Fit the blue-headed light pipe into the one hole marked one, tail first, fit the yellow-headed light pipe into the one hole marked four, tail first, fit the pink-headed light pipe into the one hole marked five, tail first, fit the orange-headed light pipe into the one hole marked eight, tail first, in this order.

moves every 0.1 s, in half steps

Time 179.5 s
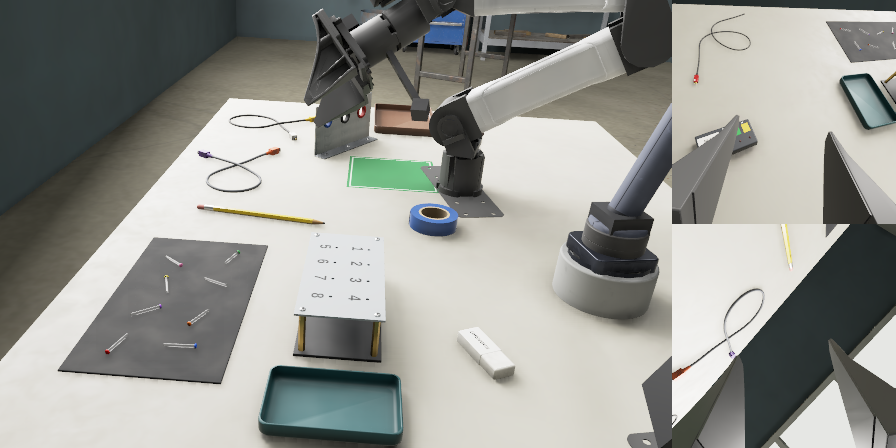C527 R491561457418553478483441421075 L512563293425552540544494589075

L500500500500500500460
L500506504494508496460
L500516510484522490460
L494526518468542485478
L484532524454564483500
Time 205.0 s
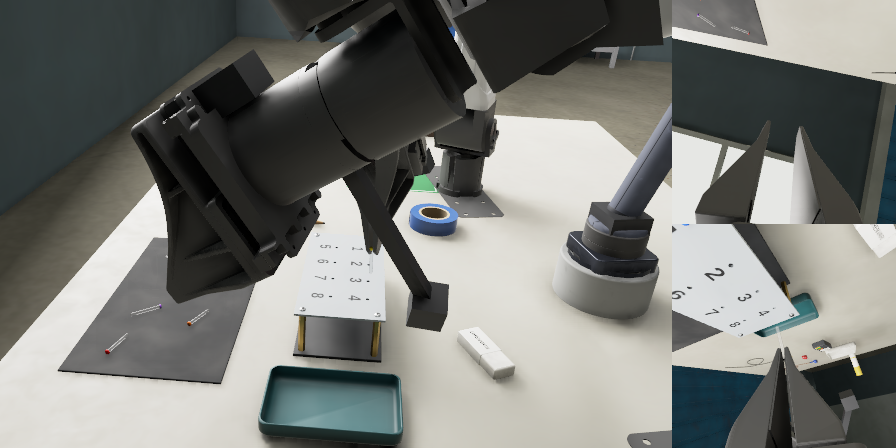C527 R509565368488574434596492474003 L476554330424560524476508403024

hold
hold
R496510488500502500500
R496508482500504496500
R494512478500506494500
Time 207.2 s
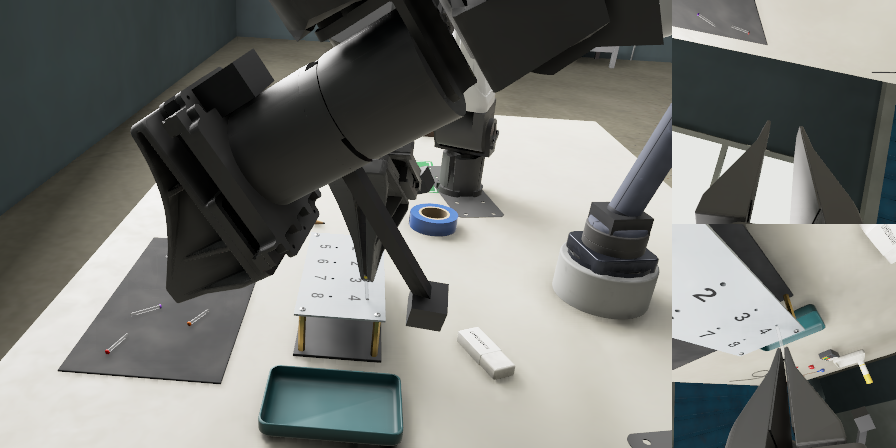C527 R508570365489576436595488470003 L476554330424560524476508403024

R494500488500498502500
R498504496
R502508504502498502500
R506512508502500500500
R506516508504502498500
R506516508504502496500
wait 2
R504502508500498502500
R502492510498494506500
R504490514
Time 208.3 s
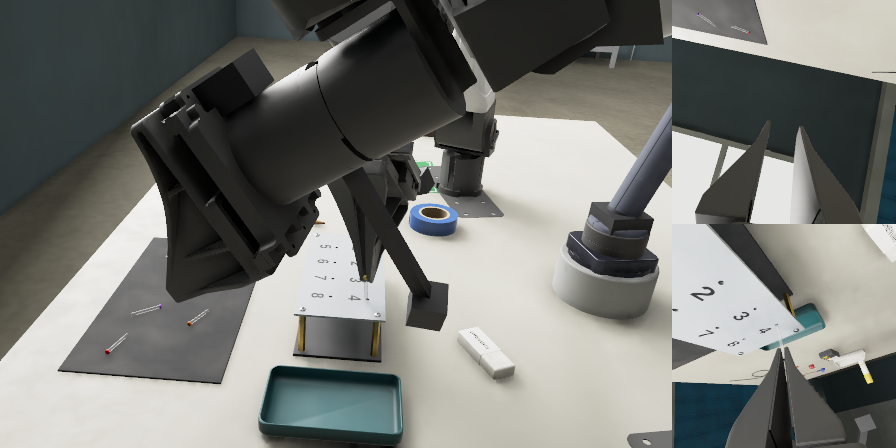C527 R508570365489576436595489470003 L476554330424560524476508403024

R504494518500494506500
R506508516504496502500
R506522510506498500500
R502514498504500498500
R498502486500502500500
R496500482
R494500480
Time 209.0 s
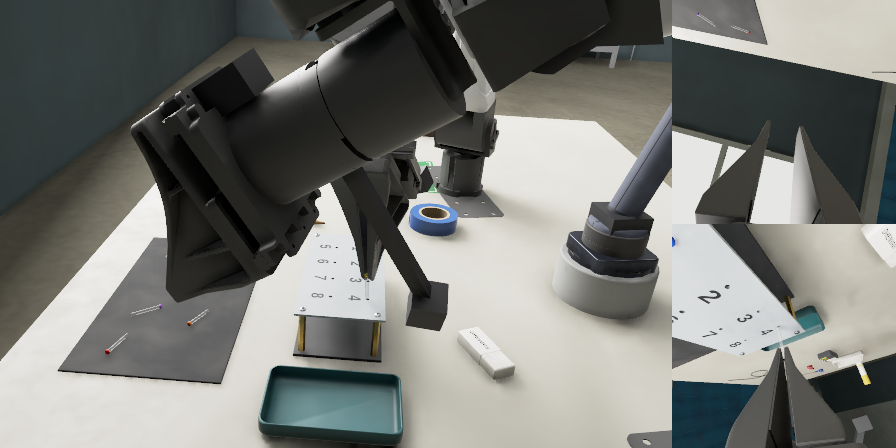C527 R508570365489576436595490472003 L476554330424560524476508403024

R494500482500500500500
R496502490500498502500
R500506502502496502500
R504510510504498502500
R506514512504500498500
R508518514504502496500
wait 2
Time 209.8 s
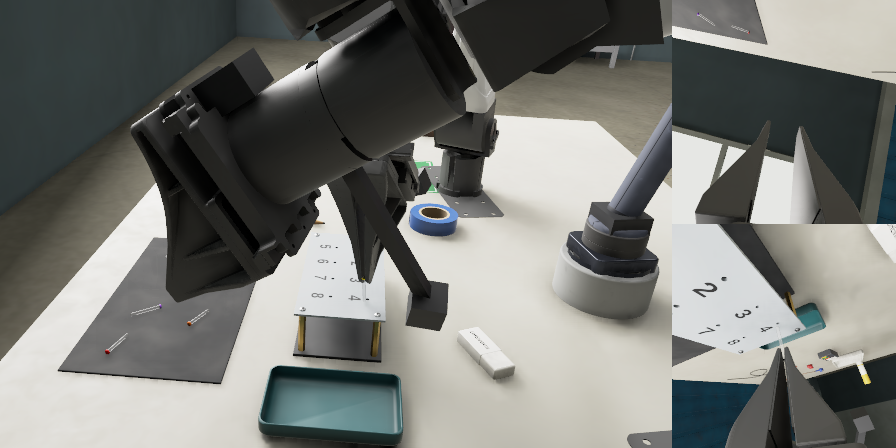C527 R507570364489576436595490472003 L476554330424560524476508403024

R506506514504498502500
R506496516502494506500
R506494520502492508500
R508498524
R508512522506494504500
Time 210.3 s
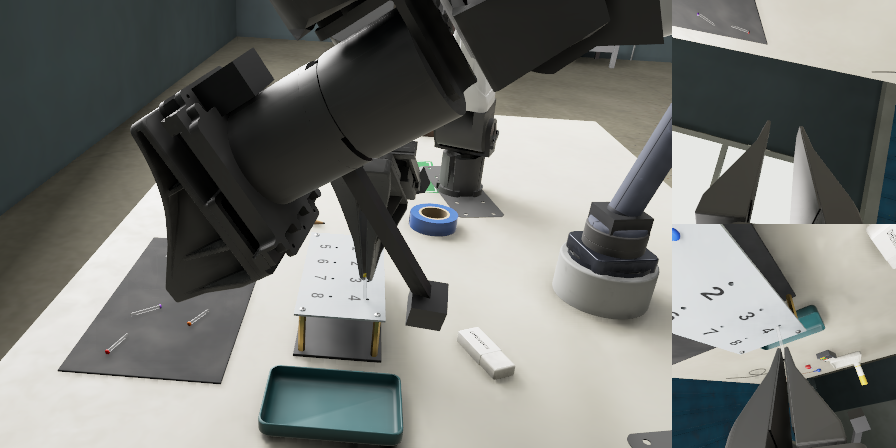C527 R508570365489576436596491473003 L476554330424560524476508403024

R506524514508496500500
R500516500506498498500
R496504488502500498500
R496500484500502498500
R496500484
R496502488502500500500
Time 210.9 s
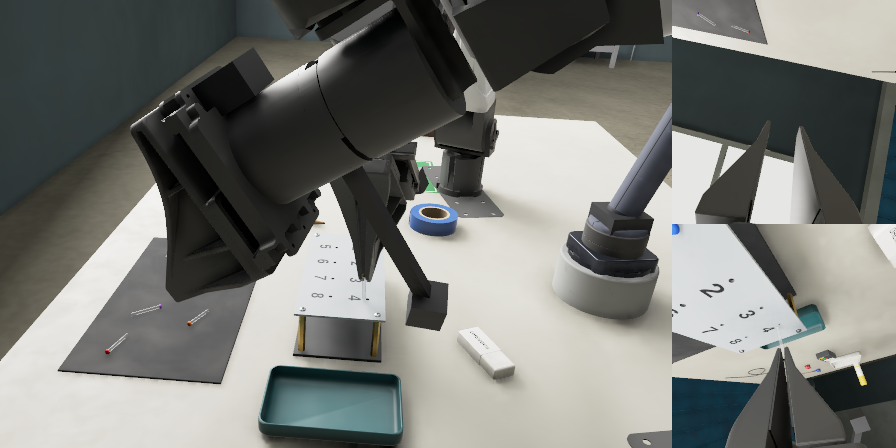C527 R507570365489576436596492474003 L476554330424560524476508403024

R496502492502498502500
R500508502504496502500
R506512512506496500500
R508516516506500498500
R510520516506502496500
hold
R510520516
hold
R510520516508502494500
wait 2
R508508514504500498500
R506496514502498502500
R508494518
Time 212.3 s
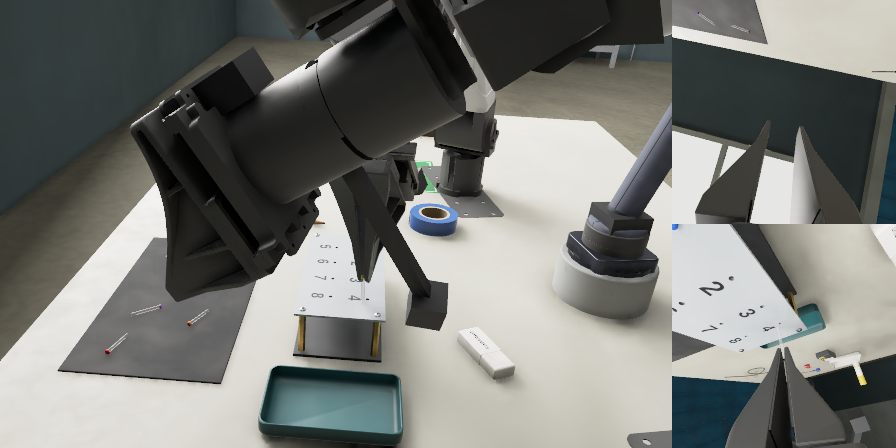C527 R507570365489576435596492474003 L475554330424560524476508403024

R510498522
R510512522506498500500
R510524518508500496500
R504516504506500496500
R498506492502502498500
R498502488
hold
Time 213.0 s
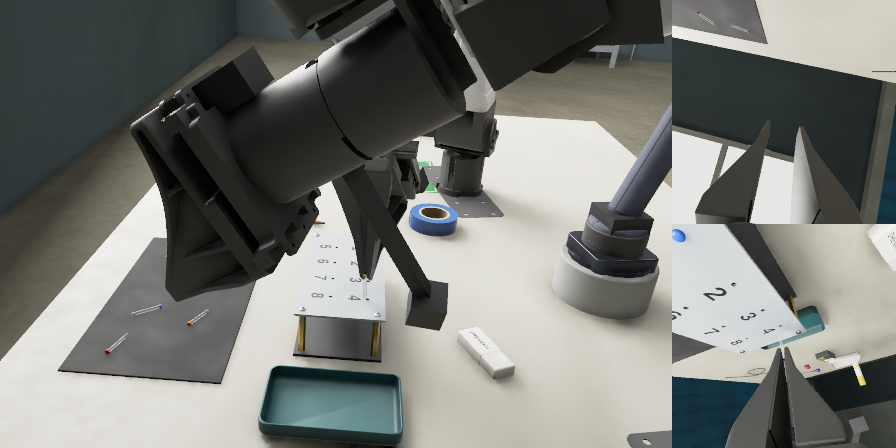C527 R508570366489576436596492474003 L475554330424560524476508403024

R496502488
R496504494502498500500
R502510504504498500500
R506514514506498500500
R508518516506500498500
R510520518508502496500
hold
R510520516
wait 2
R508508516504500498500
R506498518502498502500
R508496520
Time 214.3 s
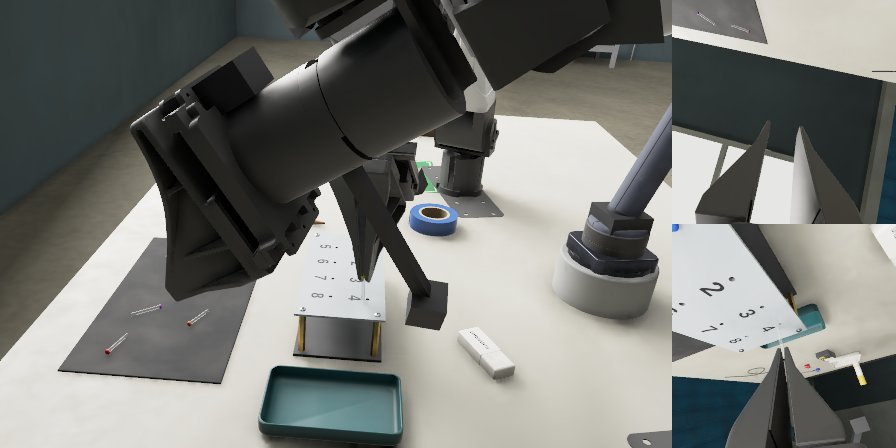C527 R507570365489576435596492474003 L475554330424560524476508403024

R510498524
R510514522506498500500
R508526516508500496500
R502516502506500496500
R498504490502502498500
R496502486
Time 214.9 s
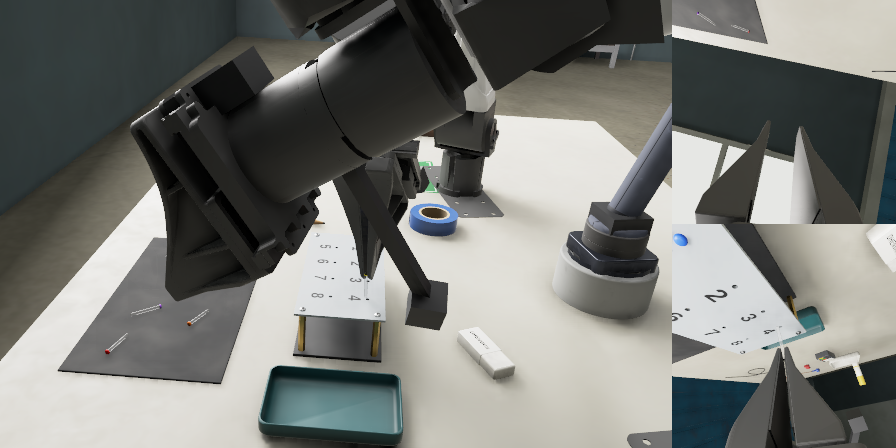C527 R508570366489576436596492474003 L475554330424560524476508403024

hold
R496502488502500500500
R496504494502498500500
R502510504504498500500
R506514514506498500500
R508518516506500498500
R510522518508502494500
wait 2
R508508516504500498500
R508496516502498502500
R508494518500496502500
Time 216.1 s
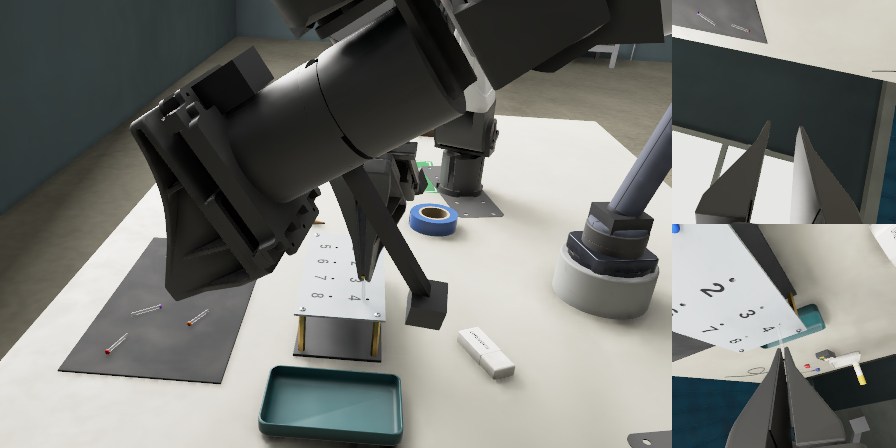C527 R507570365489576435596492474003 L475554330424560524476508403024

R510498520502496502500
R510512520506498500500
R508524514508500496500
R502516502506502496500
R498506490502502498500
R498502486
R496502486500504496500
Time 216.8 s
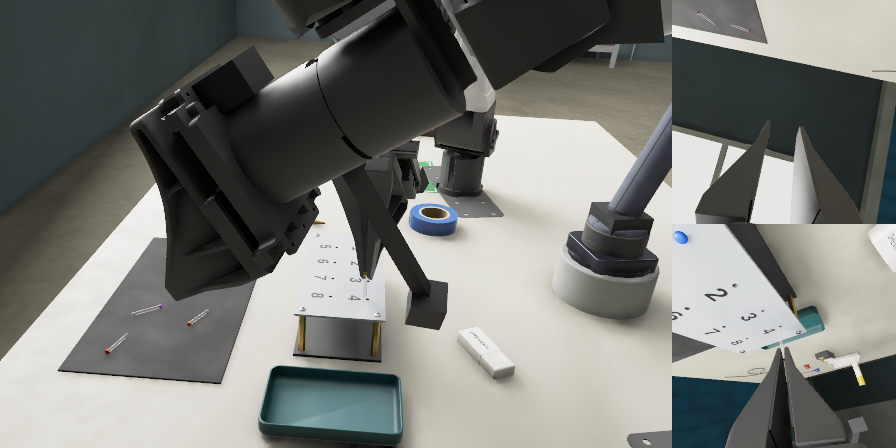C527 R508570366489576435596492474003 L475554330424560524476508403024

R496502488502500498500
R496504494502498500500
R502508502504496502500
R506514512506498500500
R508518516506500498500
R510520516506502496500
R510520516506502494500
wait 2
R508508516504500498500
R506496516502498502500
R508494518
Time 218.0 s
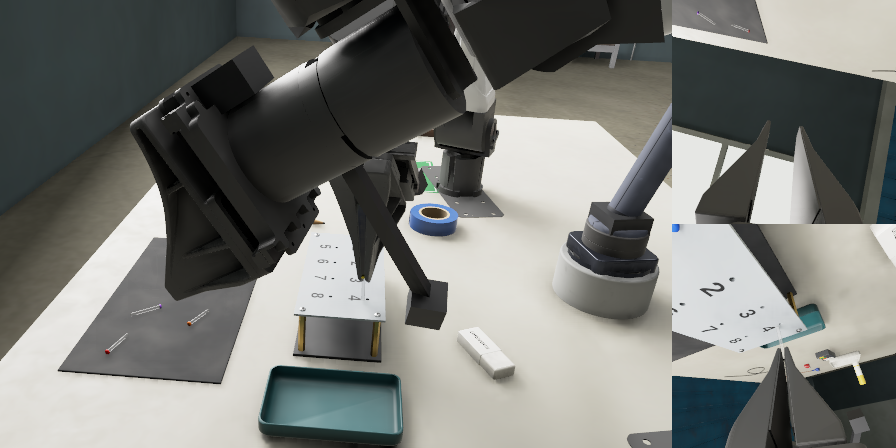C527 R507570365489575435596492474003 L475553330424560524476508403024

R510498522
R510512522506498500500
R508524518508500496500
R502516504506500496500
R498504492502502498500
R498500488
R496500486
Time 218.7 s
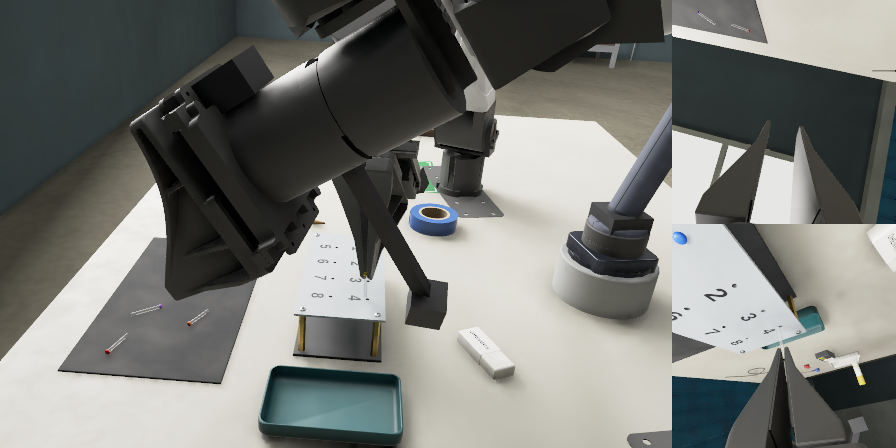C527 R508570366489576435596492474003 L475553330424560524476508403024

R496500488502500500500
R496504494502498502500
R502510506504498500500
R506518516506498500500
R508522518508500496500
R510524518508502494500
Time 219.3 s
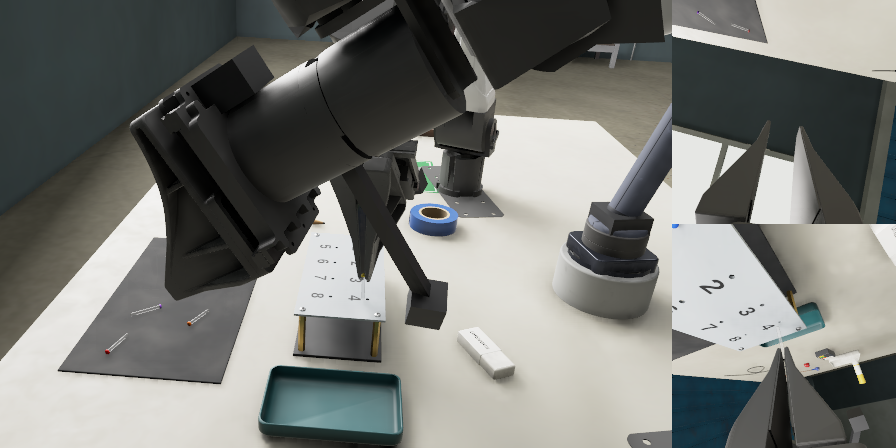C527 R507570365489575435596492474003 L475553330424560524476508403024

R510522516
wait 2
R506502512502500500500
R504488510498498504500
R504482512496496504500
R506480516
R506480516496496504500
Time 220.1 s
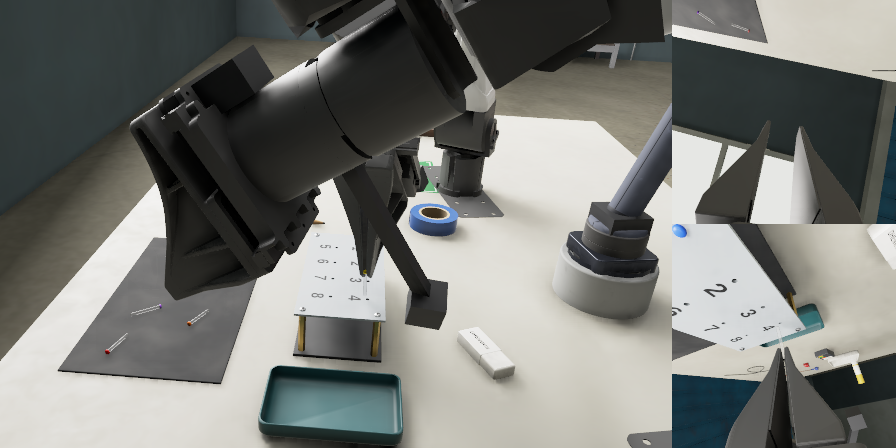C527 R508569366488575435596493475003 L475553330424560524476508403024

R508486516
hold
hold
hold
hold
R508478504498504492500
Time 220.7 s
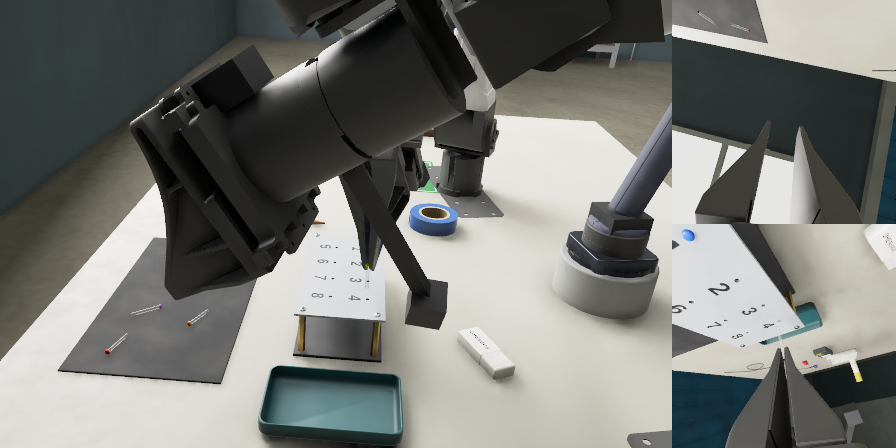C527 R508568367488574434597493475003 L475553330424560524476508403024

R510466504498512482500
R508470502499526466500
R504476500501542452500
R488488502503562436500
R478510510508580420500
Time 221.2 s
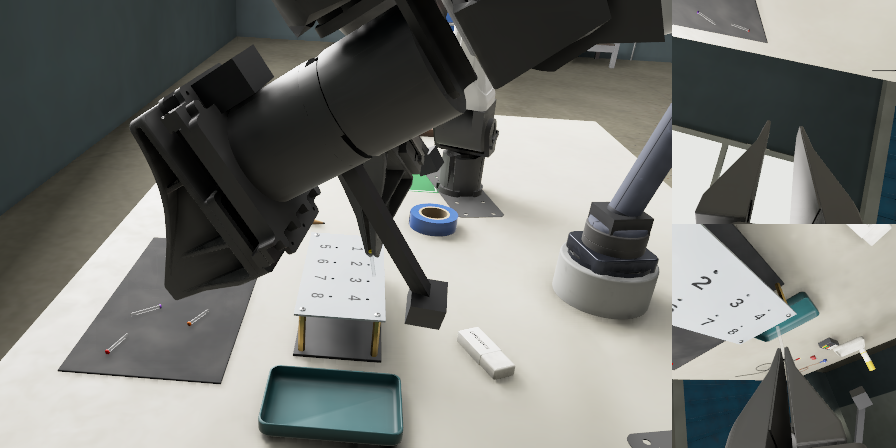C527 R508565367490575435592482466003 L475553330424560524476508403024

R464530519514596406500
R454534523516610396500
R444528521514620392500
R436518517512626390500
R426512515510630390500
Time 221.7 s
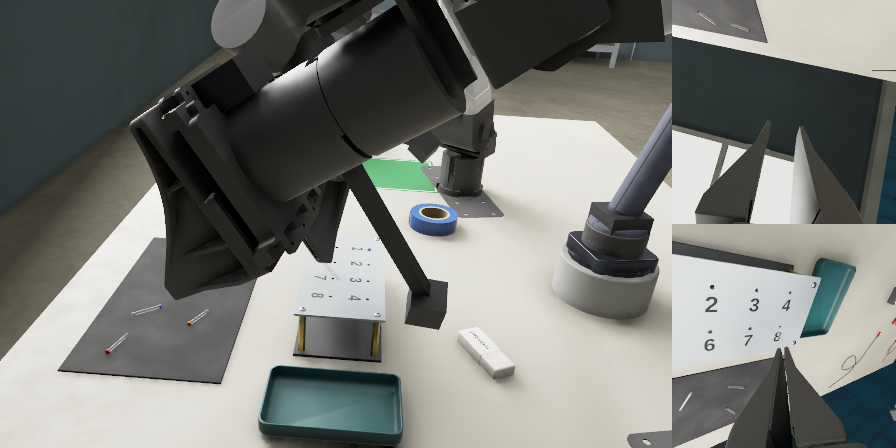C527 R496570371495583444533448421003 L475553330423560524476508403024

R418510518510632390500
R408510522510632390500
R401512528510634390500
R395516536508630394500
R391520544508624400500
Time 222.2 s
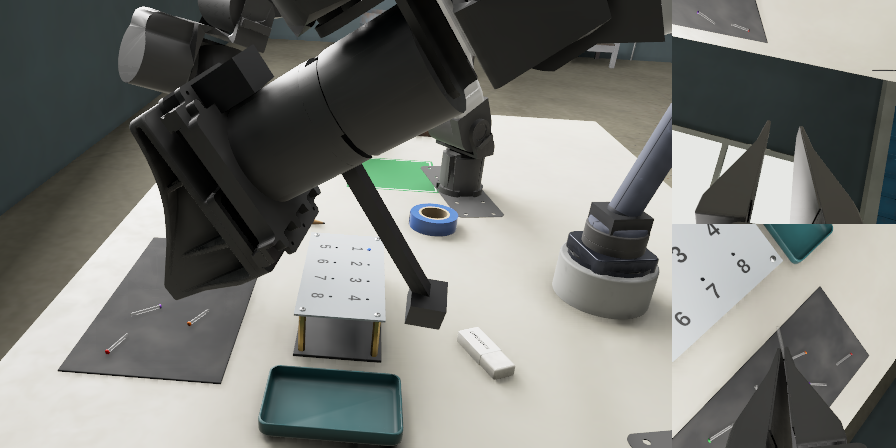C527 R477573376503585448443459429003 L475553330423560524476508403024

R393522550506612410500
R399524548503596424500
R411524538499576444500
R426528525495556462500
R458544517497536472500
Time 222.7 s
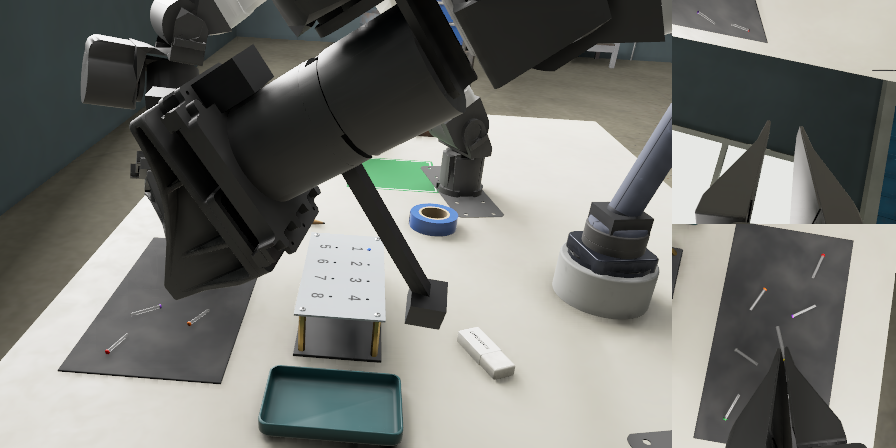C527 R459577386507584446404490473003 L475553330423560524476508403024

R486558512498522478500
R500562506500512484500
R510562504
R510556504500504488500
R506548502
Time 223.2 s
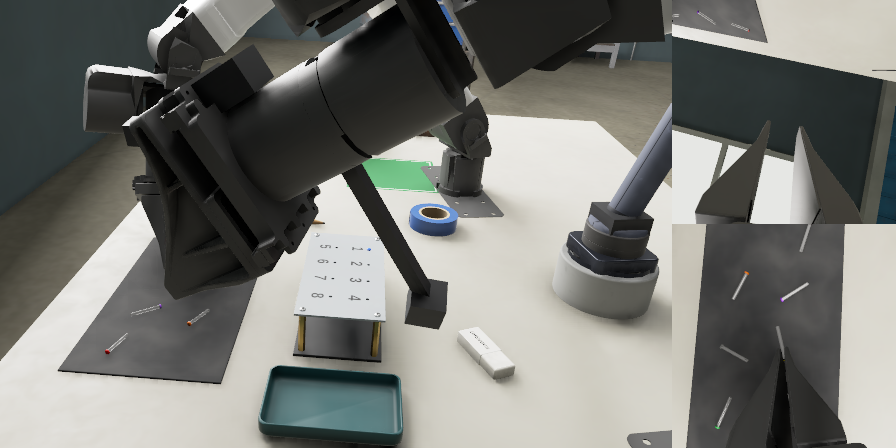C527 R458585388509584446402499481003 L475553330423560524476508403024

R504538502
R504534502500504492500
hold
hold
hold
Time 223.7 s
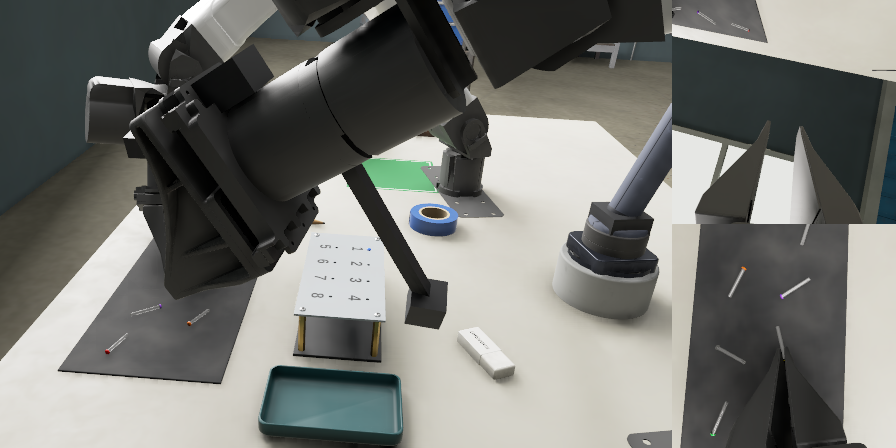C527 R458587388510584446402499482003 L475553330423560524476508403024

R506526504500502494521
hold
hold
hold
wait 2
R512492508506498496500
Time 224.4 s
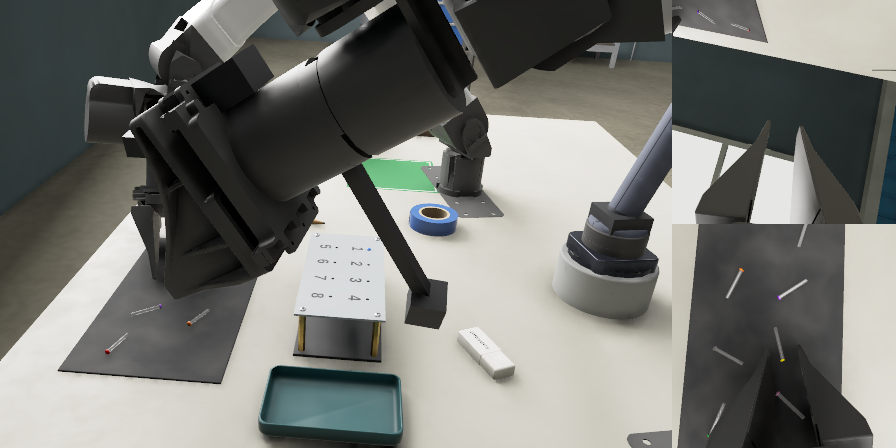C527 R457587388509583445402498482024 L475553330423560524476508403024

R512458510506494498500
R506434506506492504500
R496420500504490510500
R488440494504492510500
R492476496504494506500
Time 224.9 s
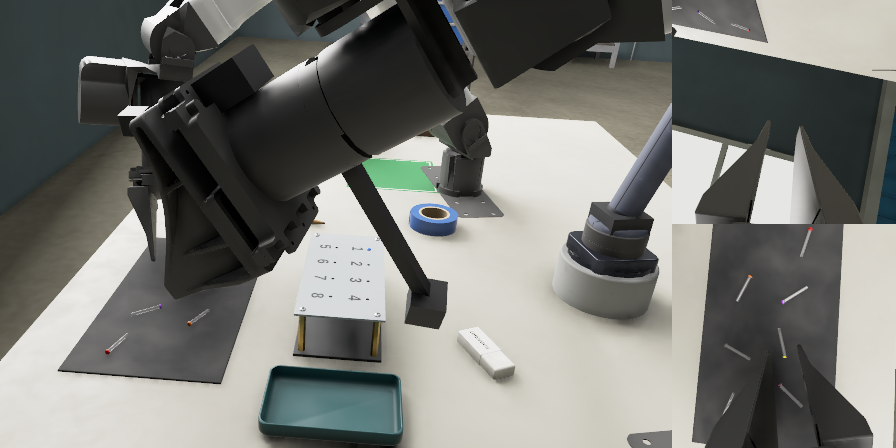C527 R457580387510584447402498479024 L475553330423560524476508403024

R506512502506494498500
R518532508508496494500
R518534508
R516534508
hold
